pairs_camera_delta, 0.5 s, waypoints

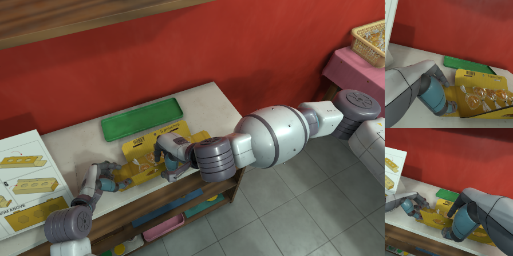R -96 113 726, -36 60 72, -42 -79 45, 20, tips 22 28 153, 23 83 155, 9 54 93. L -249 162 827, 56 3 83, 63 63 -45, 30, tips 23 -23 153, 22 -92 155, 9 -54 93. Base. Camera 782, -1 -59 -81

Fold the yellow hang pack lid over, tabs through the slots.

R: position x=-2 y=+0 z=+3 rotation rx=-0.1 ry=+0.1 rz=-0.1 grip=-13 thumb thumb_x=+0 thumb_y=+9 thumb_z=+0 index index_x=+1 index_y=-8 index_z=+0 middle middle_x=+0 middle_y=+0 middle_z=+0 | L: position x=+1 y=+10 z=+15 rotation rx=-1.3 ry=+0.6 rz=+0.6 grip=-1 thumb thumb_x=-12 thumb_y=+0 thumb_z=-1 index index_x=-2 index_y=+1 index_z=-1 middle middle_x=+0 middle_y=+0 middle_z=+1 | base forward=+0 left=+0 turn_left=+0.0
